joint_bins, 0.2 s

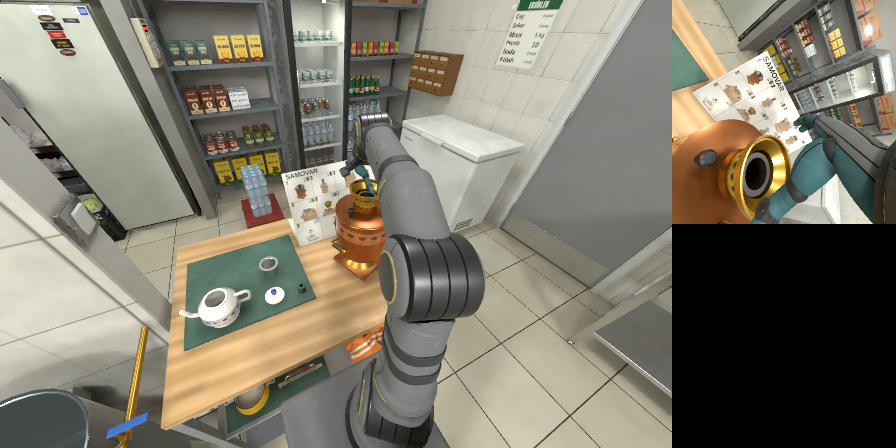R joints 38 6 18 83 -6 52 -22, 506 -182 1219, -1 -30 -95, 100 -5 0, 81, tips 13 -32 89, 18 110 90, 3 111 90. Torso joints 579. Base. Camera 16 123 1559, 68 -31 -66, -42 -91 0

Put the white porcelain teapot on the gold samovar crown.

128 126 130 130 137 129 118 255 128 136 135 128 119 135 128 119 135 128 128 128 128
